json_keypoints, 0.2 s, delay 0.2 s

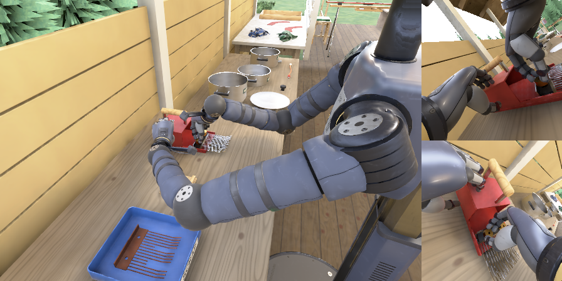R 561 -124 43, 3 -1 -100, 76 -65 3, 16, tips 16 31 124, 23 61 124, 6 62 124, -10 43 56, -22 42 51. L 656 -70 67, 35 -63 -69, -33 61 -72, 48, tips 15 -15 124, 21 -78 125, 4 -78 125, -13 -79 122, -28 -81 110. Base. Camera 157 630 628, 35 -74 -57, -91 -42 0
{"right": {"points": [557.1, -122.8, 163.3, 547.5, -112.0, 42.9, 574.6, -135.3, 43.9], "thumb": [15.5, 31.1, 123.6], "index": [23.4, 61.4, 124.4], "middle": [5.6, 62.4, 124.4], "ring": [-10.1, 43.2, 55.9], "little": [-21.9, 42.2, 51.0]}, "left": {"points": [614.2, 5.8, 150.4, 645.2, -49.0, 42.8, 667.3, -90.5, 91.8], "thumb": [15.1, -15.2, 124.4], "index": [20.9, -78.1, 125.1], "middle": [3.6, -78.2, 125.2], "ring": [-12.8, -78.9, 121.7], "little": [-27.8, -80.7, 109.7]}, "base": [0.0, 0.0, 0.000]}

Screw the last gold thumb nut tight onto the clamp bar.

{"right": {"points": [561.1, -122.0, 159.7, 556.5, -116.1, 39.5, 569.8, -132.0, 40.0], "thumb": [19.1, 36.0, 122.6], "index": [22.7, 60.2, 124.2], "middle": [6.1, 60.3, 123.7], "ring": [-10.0, 41.6, 59.9], "little": [-20.9, 40.2, 53.9]}, "left": {"points": [617.1, 4.5, 136.9, 648.0, -51.8, 32.1, 666.4, -85.3, 69.1], "thumb": [15.2, -14.9, 124.3], "index": [20.9, -77.3, 125.0], "middle": [4.4, -57.5, 120.1], "ring": [-12.9, -79.0, 121.7], "little": [-27.7, -80.9, 109.7]}, "base": [-0.2, 0.0, 0.000]}
